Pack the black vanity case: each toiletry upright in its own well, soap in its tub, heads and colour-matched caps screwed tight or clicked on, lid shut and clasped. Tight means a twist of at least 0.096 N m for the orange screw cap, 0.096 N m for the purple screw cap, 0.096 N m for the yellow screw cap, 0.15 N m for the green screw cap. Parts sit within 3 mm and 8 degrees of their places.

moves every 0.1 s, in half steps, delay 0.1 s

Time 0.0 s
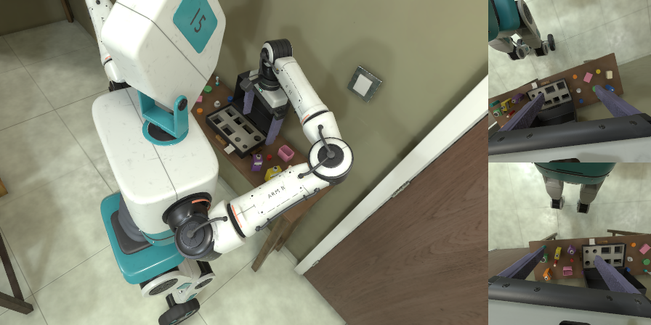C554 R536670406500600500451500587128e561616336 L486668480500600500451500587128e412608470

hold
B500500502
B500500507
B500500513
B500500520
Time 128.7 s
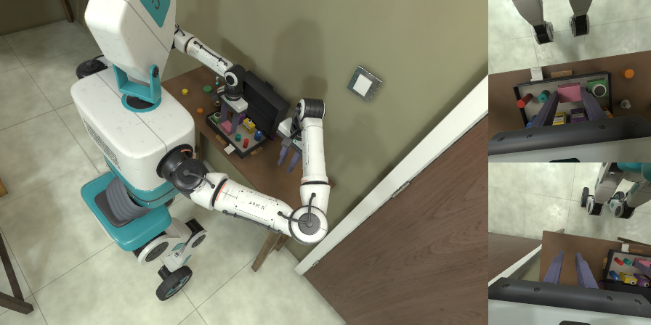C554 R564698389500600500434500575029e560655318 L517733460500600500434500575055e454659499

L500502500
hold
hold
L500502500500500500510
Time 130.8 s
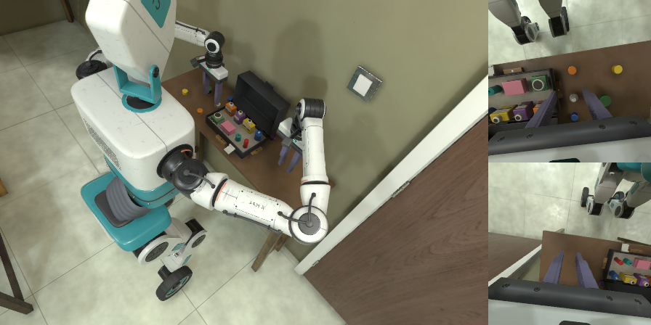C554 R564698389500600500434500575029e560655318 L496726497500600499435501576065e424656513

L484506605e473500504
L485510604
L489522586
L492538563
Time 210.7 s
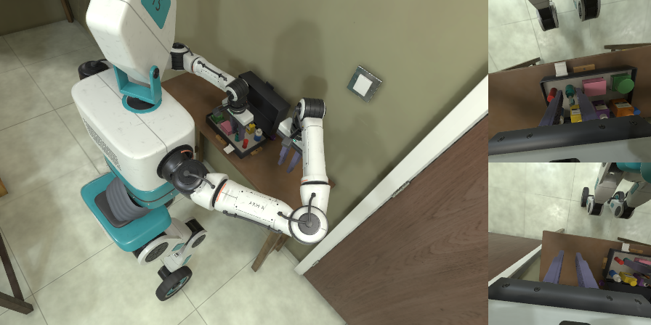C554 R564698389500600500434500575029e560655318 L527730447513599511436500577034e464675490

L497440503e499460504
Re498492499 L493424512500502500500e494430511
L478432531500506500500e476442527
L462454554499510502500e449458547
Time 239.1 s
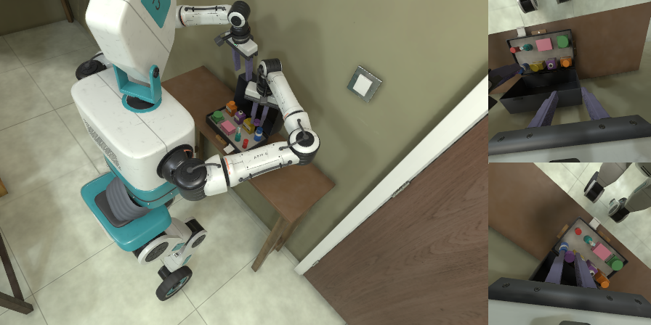C554 R543713453501600504405500530025e563653375 L525689493517597514436500577060e447648502

R445510587501484498500 L395516528491500511500e410494538
R451512576503488500500 L395514528491498511500e412492529
R464512561503492500500 L396516529491500511500e411496523
R481518536 L395514528491500511500e412506519
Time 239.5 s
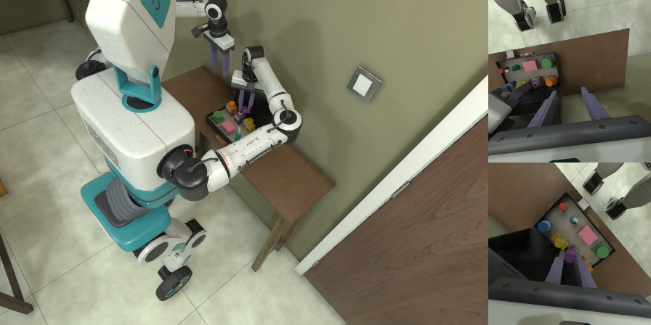C554 R531716471501600504402500519025e554654394 L502692500511599509436500577060e427648511

R491524514 L395514528491500511500e413512515
R497518503 L398514528492500509500e417520510
L398514528494500511500e417520504
L400514527495500509500
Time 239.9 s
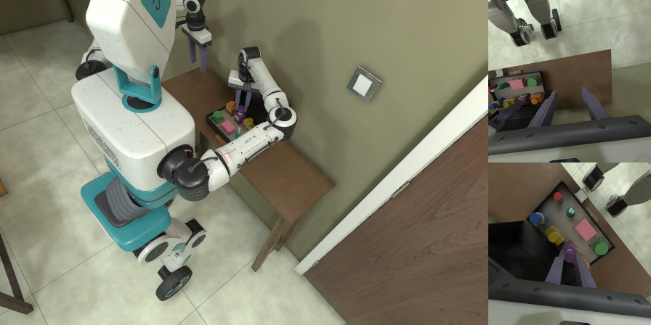C554 R529719474501600505402500519025e551656399 L479695506505600503436500577060e407651514

L410512525495500506500
L434510518496500505500
L457506512
L479502506499500504500
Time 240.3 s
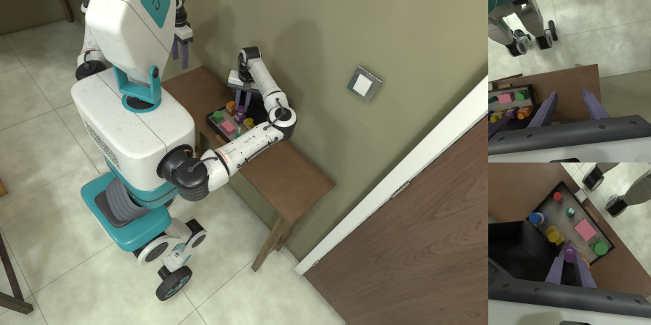C554 R529719474501600505402500519025e551656399 L462698511501600500436500577060e391655513

hold
hold
hold
hold
R500510500
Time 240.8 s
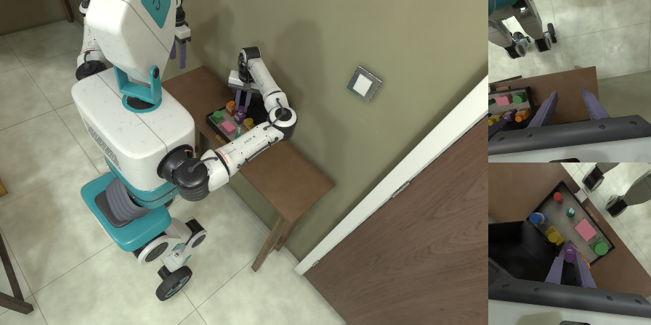C554 R529719474501600505402500519025e551656399 L460698511500600500436500577060e389655513

R503518500499500502500
R503520500
R500516500
R500510500
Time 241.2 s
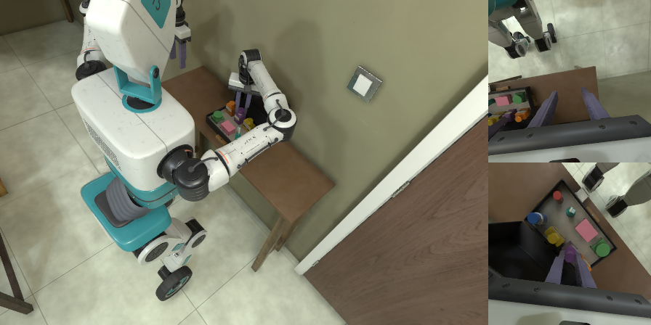C554 R530722474500600504402500519025e551658399 L460698511499600500436500577060e389655513

hold
hold
R500502500500504500500
R500502500500528500500
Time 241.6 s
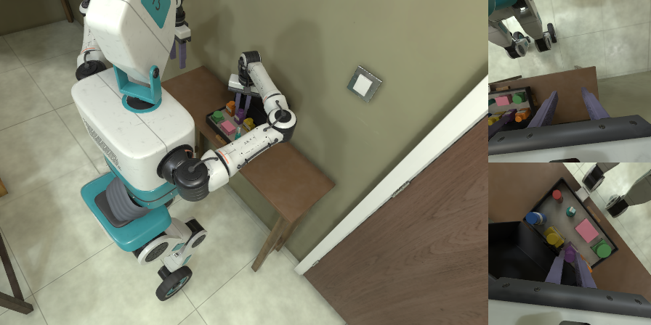C554 R530723474501600505402500519025e551658399 L460698511499600500436500577060e389655513

R500504500500554503500
R500504500500574503500
R500504500501586506500
R499504502501590506500
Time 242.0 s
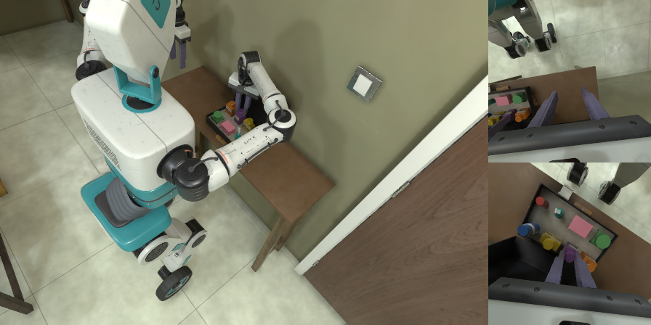C554 R530724474501600505411499545025e551658399 L460698511500600500436500577060e389655513

R499504502501590506500
R499504502502590504500
R499504502503592505500
R499506502503592505500
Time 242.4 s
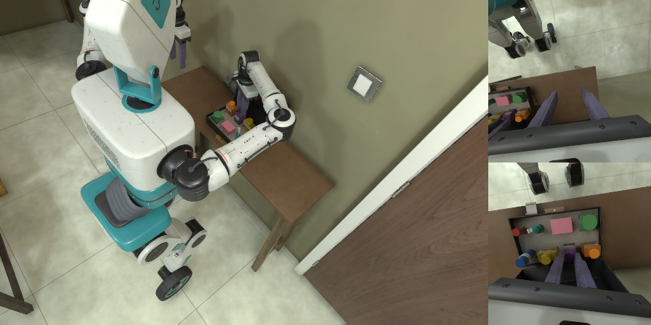C554 R530724474502600504467497594025e550657399 L460698511500600500436500577060e390655513

R499504502503592505500
R499506502503590505500
R500506503503590505500
R502504501502592504500
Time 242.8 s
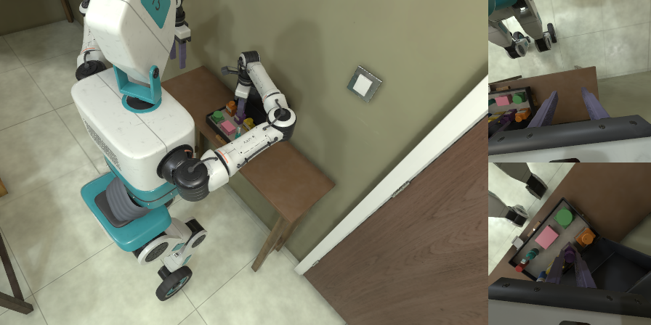C554 R530724474501600504535496594025e551657399 L460698511500600500436500577060e389655513

R500504500502592504500
R500504500502590504500
R500504500501590506500
R500504500501592506500
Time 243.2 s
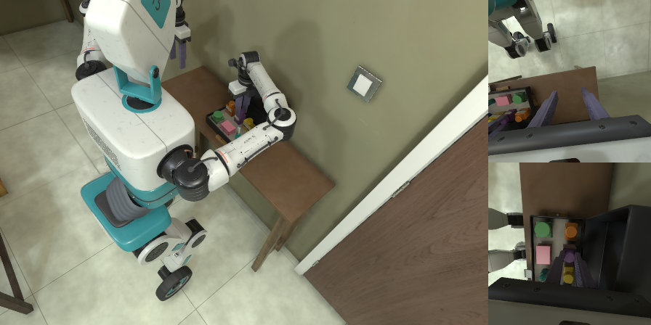C554 R530724474501600505587497550025e551657399 L460698511500600500436500577060e389655513

R500506500502592504500
R498504499502592504500
R498504499501590506500
R497504500501590506500
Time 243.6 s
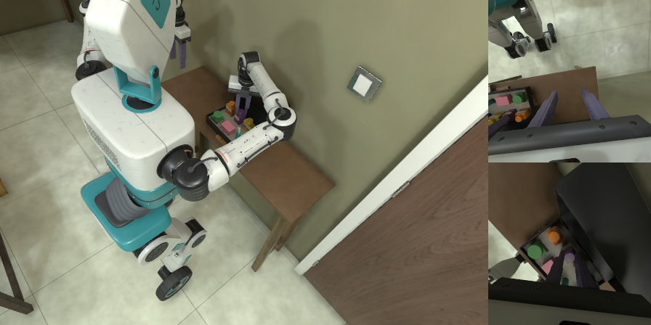C554 R530724474501600505598500482025e551656399 L460698511500600500436500577060e389655513

R497504500501592506500
R497504500501592506500
R499504502501590506500
R497504500501590506500
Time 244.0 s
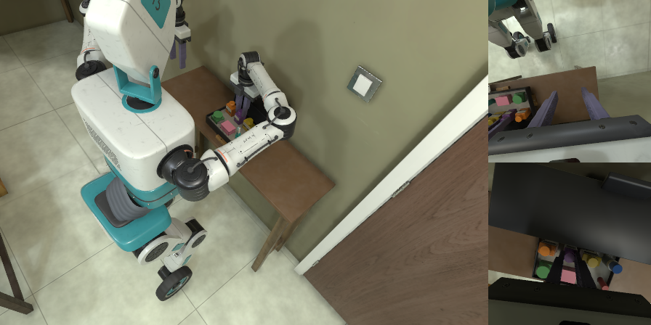C554 R530724474501600504564502424025e550655399 L460698511500600500436500577060e390655513

R497504500502592507500
R499504502503592505500
R499504502502590504500
R497504503502590504500
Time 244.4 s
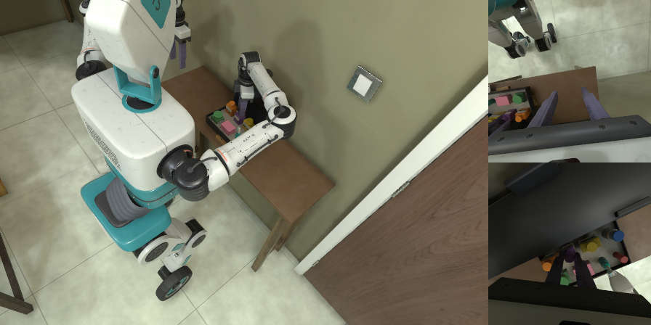C554 R530724473501600504501504400025e550654399 L460698511499600500436500577060e389655513

R497504503502592504500
R499504502503592505500
R502504501502582504500
R502504501500548503500
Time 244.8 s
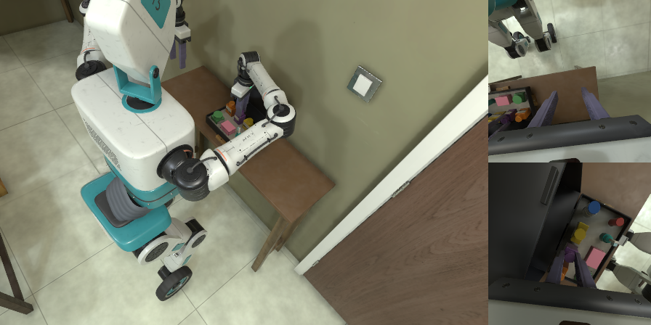C554 R529724474501600504437504423025e550653399 L460698511500600500436500577060e389655513

R500504500502516501500
R500504500
R500504500500500500500
hold
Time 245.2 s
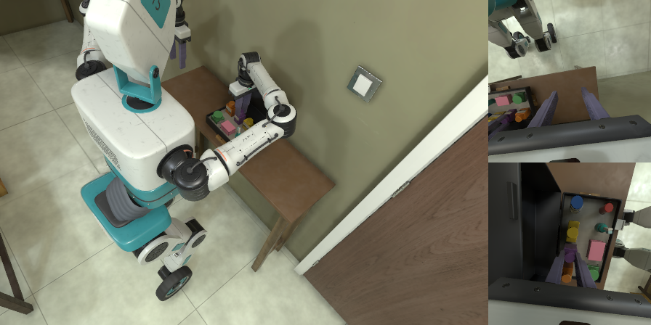C554 R530724474501600505422504438025e550653398 L460698511500600500436500577060e389655513

hold
R500500500
hold
hold
hold
R500500500500500500510
R500500500500500500509
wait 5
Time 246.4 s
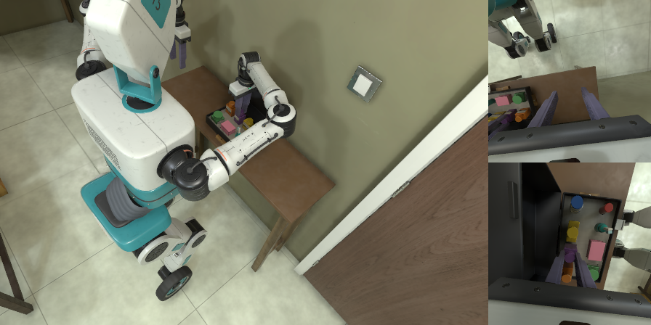C554 R530724474501600504422503438025e550653399 L460698511499600500436500577060e389655513

hold
hold
hold
R500502500494500501500
R500504500492496501500
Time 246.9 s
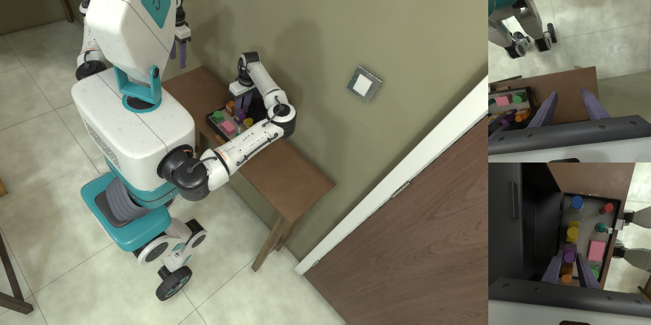C554 R530724474501600504422503438034e550653399 L460698511499600500436500577060e390655513

R500504500494472501500
R500502500497446500500
R500500500500420500500
R500500500500402500500
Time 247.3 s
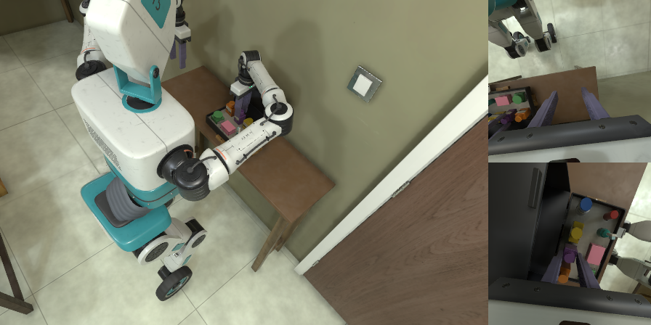C554 R530725474500600500437500423034e548654401 L460698511499600500436500577060e390655513

R500502500500396500500
R500500500500394500500
R502500501500394500500
R502500501500396500500
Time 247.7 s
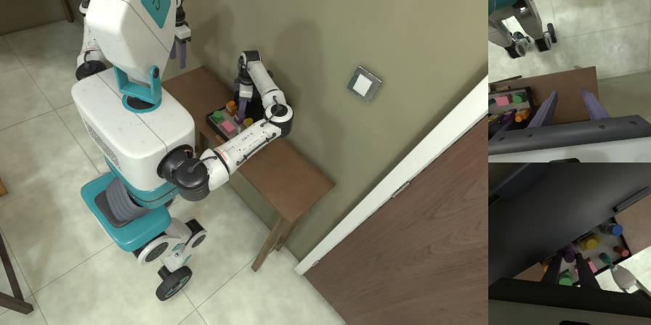C554 R529725474500600500509500400034e549656401 L460698511499600500436500577060e390655513

R500500500500396500500
R500500500500394500500
R500500500500394500500
R500500500502394501500
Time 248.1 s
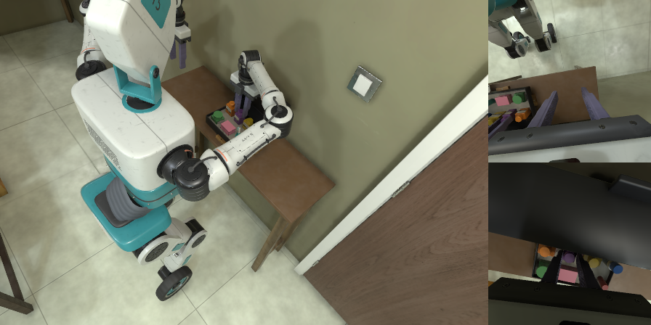C554 R530725474500600500578500437034e549657401 L460698511499600500436500577060e389655513

R500500500502394501500
R500500500500394500500
R500500500500394500500
R500500500500394500500
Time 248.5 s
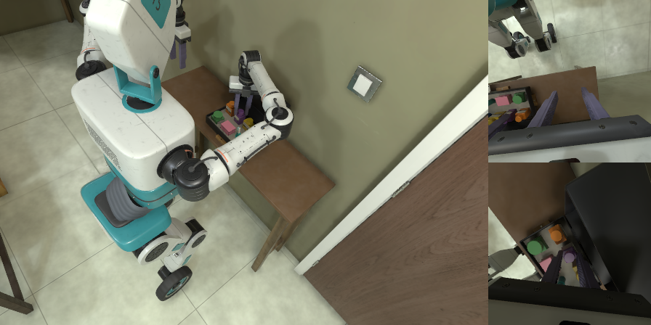C554 R530725474500600500599500513034e549658401 L460698511499600500436500577060e389655513

R500500500500396500500
R500500500500396500500
R500500500500394500500
R500500500500394500500
